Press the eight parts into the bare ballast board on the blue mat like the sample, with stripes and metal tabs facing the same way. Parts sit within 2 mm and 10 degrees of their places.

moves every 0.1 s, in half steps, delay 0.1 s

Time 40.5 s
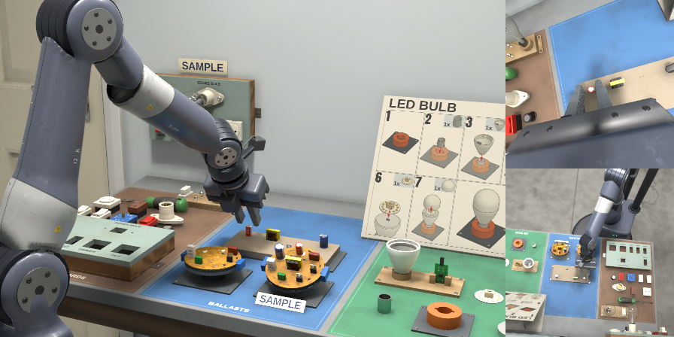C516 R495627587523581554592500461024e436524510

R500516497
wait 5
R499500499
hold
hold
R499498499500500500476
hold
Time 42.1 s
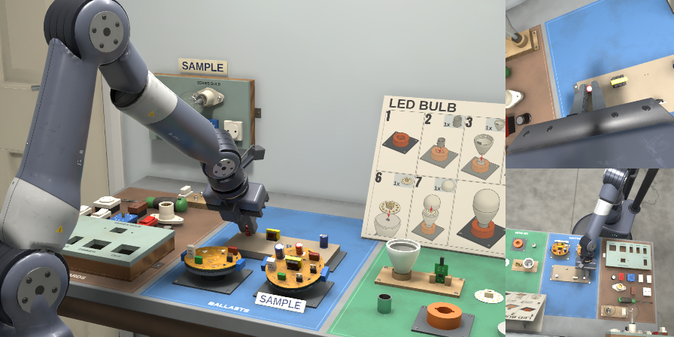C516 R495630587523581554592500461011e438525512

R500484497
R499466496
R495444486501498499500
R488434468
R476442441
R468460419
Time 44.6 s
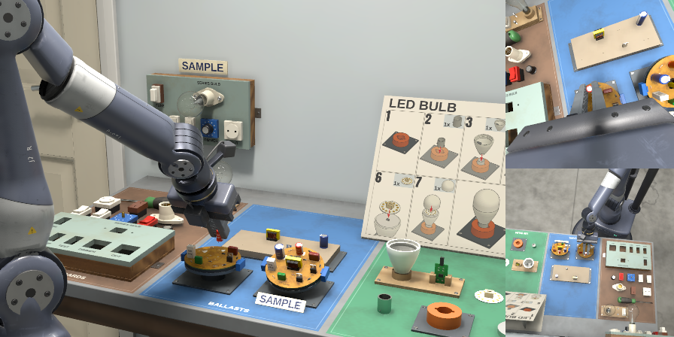C516 R482620555523581554592500462011e416518488

R500512500
R501508499
R501504499
R500502500
R499502501
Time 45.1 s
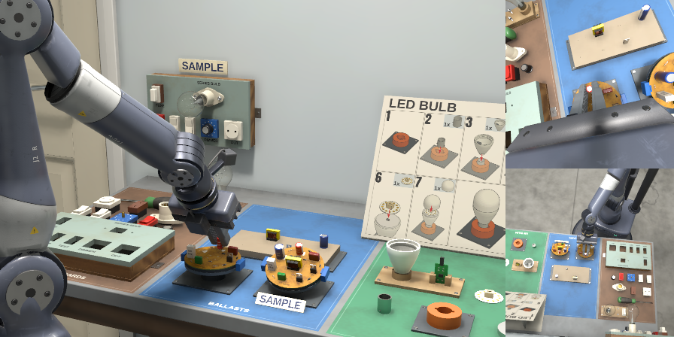C516 R482623555523581555592500462011e418518490

R500502500
R501502499
R501504499
R500504500
hold
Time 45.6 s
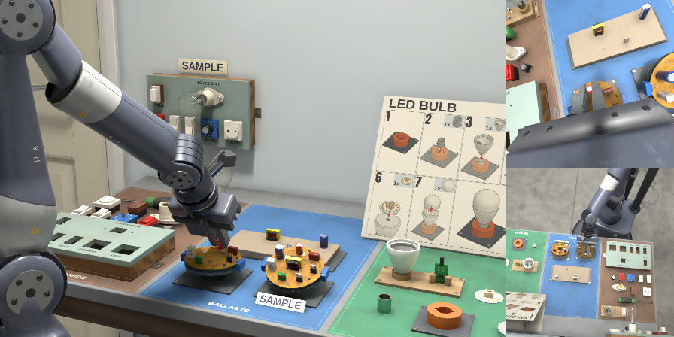C516 R482624555523581555592500462011e419518490

hold
R501508501
R501512501
R501516501
R503518503
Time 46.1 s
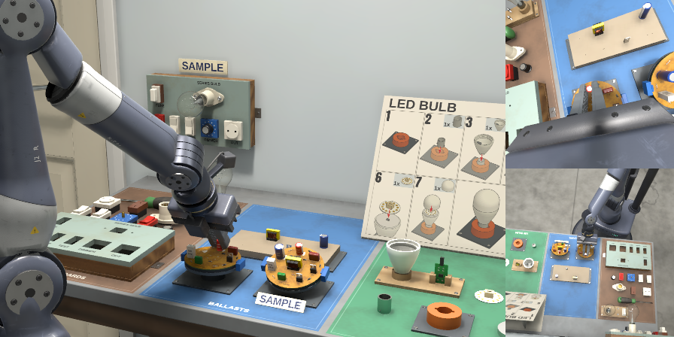C516 R482624555523580555592500462010e419518490

hold
hold
hold
R501508501
R500504500
R500500500
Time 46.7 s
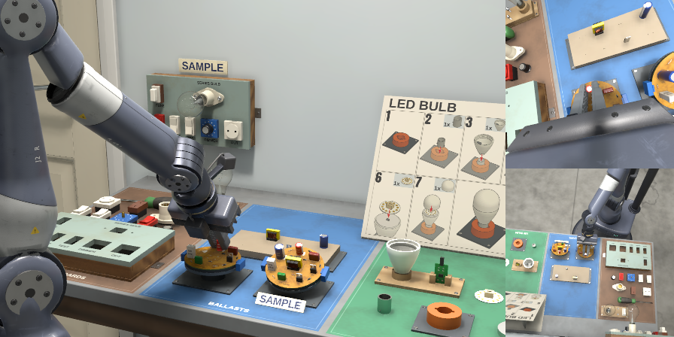C516 R482625555523580555592500462010e419518491

R500498500
hold
hold
hold
R500500500501500501510
R500500500501500501506
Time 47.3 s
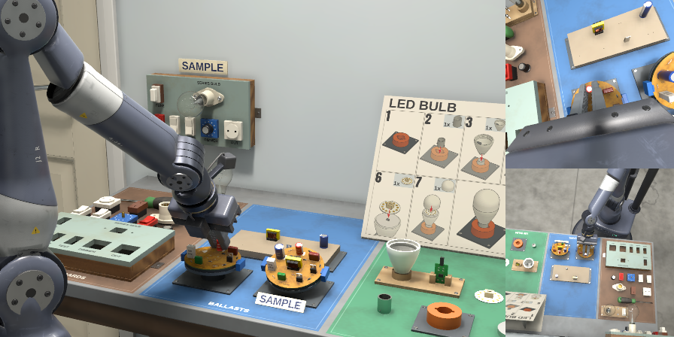C516 R482625555523581554592500462010e419518490

hold
hold
R501498499
R501478499
R505458506500502500523
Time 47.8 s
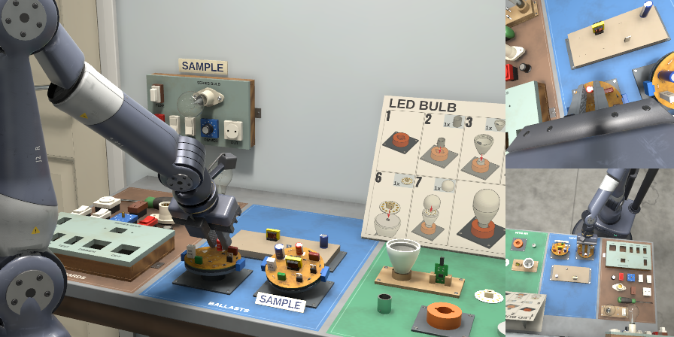C516 R482625555522581555592500462016e419518491

R527456530
R552468555
R567486572
R574498579
R572514578500500500500
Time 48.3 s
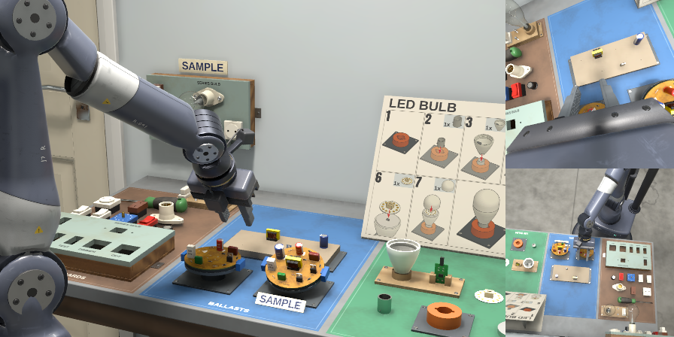C516 R492616566523581554592500461039e424519494

R566528570
R546544548
R526554525
R511548509
R503536503
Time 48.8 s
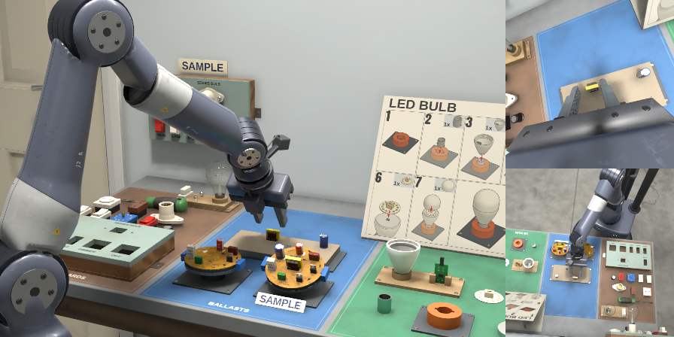C516 R506625581522581554592501461039e441525508

R499518499
hold
hold
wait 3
R499498499
hold
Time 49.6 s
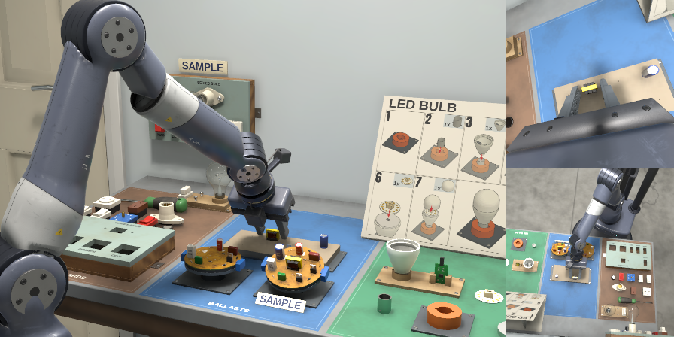C516 R507630582523581554592500461039e444526511

hold
hold
R499500499500500500461
hold
hold
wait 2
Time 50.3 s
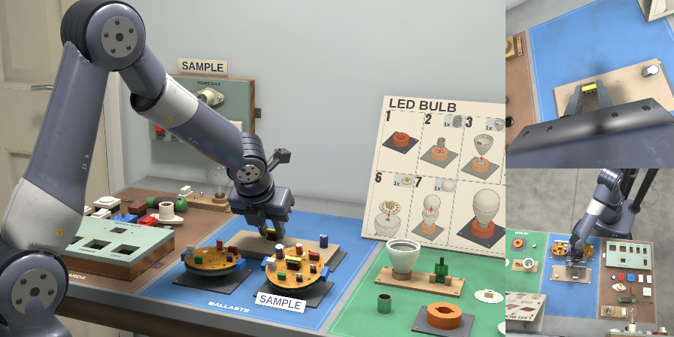C516 R506630581523581554592500461026e444526511

hold
R499490499
R499476499500498500500
R495456494
R488438484
R474434465
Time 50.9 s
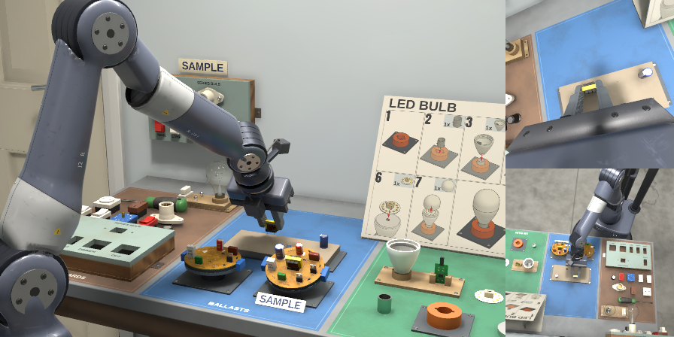C516 R506624581522581554592500462025e441525508

R456448442
R443468427
R438484419
R435496419
R438500422
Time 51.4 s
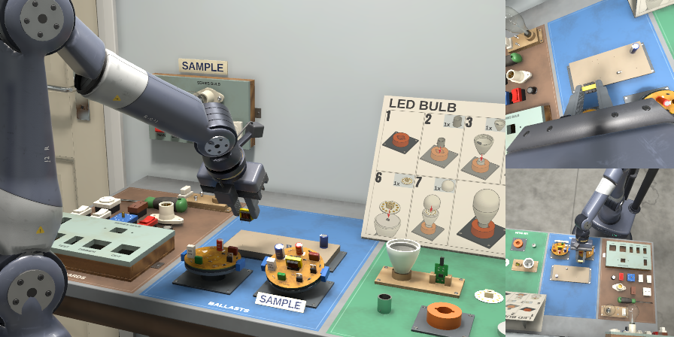C516 R492614563523581555592500461025e424519494

R444504429
R454510439
R466518456
R480528475
R492526488
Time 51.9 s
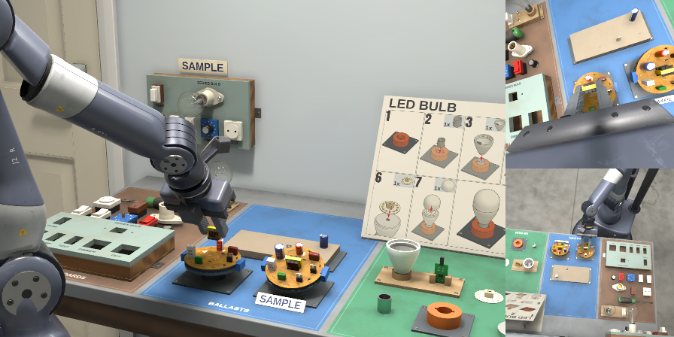C516 R480617547523581554592500462025e408518484

hold
hold
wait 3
R501500501
hold
hold
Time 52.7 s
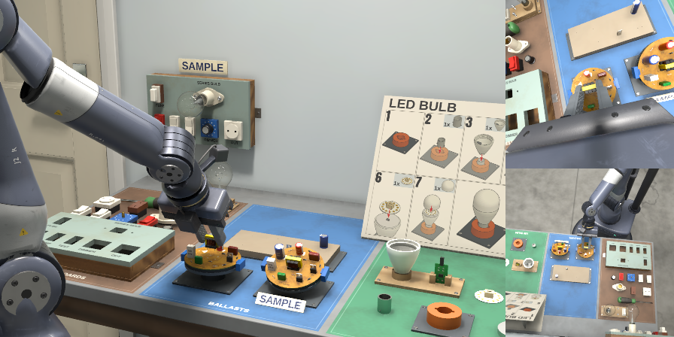C516 R479619547522581554592500462025e409518484

hold
R500508497
R500516497
R499518499
R500514500
R501508499
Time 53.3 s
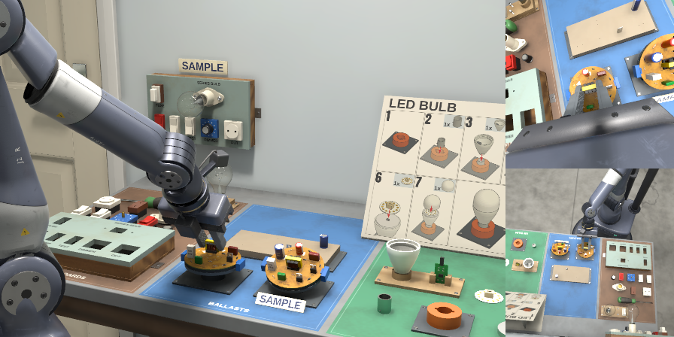C516 R479622547522581554592500462025e411518485

R501504499
R500502500
R497502500
hold
R501502499
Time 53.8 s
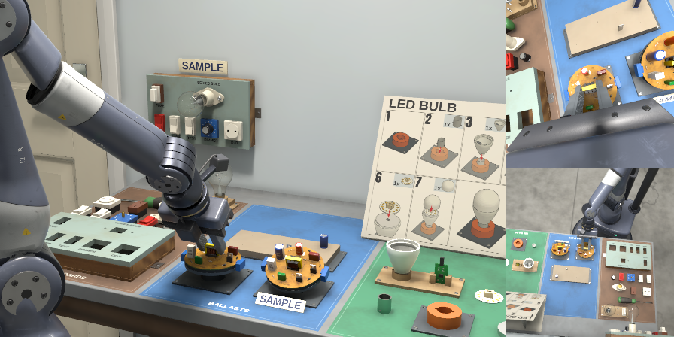C516 R479623547522581554592500462025e412518486

R503504500
R500504500
R500502500
hold
hold
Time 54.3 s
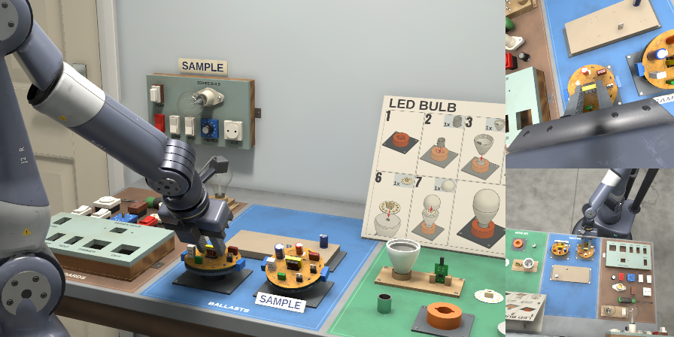C516 R479624547523581554592500461025e413518486

R501508501
R503514503
R503518503
R503522506
R503524506497500500500
R503522506
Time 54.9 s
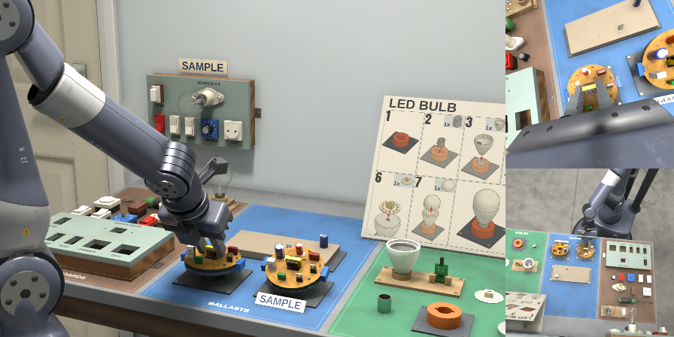C516 R479624547523580555592500462025e414517487

hold
hold
R503514503
R500506500
R500502500
R500498500
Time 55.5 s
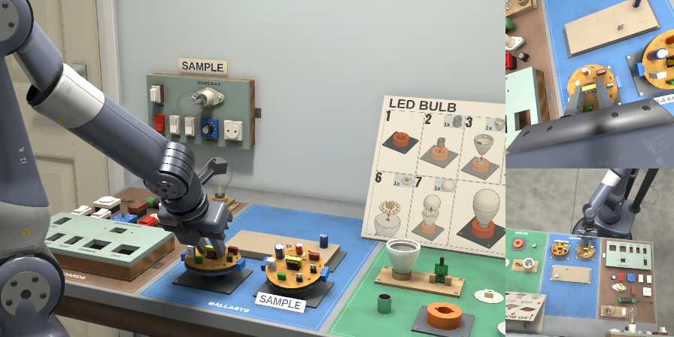C516 R479624547524580555592499461025e413518486

hold
hold
hold
R500500500500500500510
R500500500500500500506
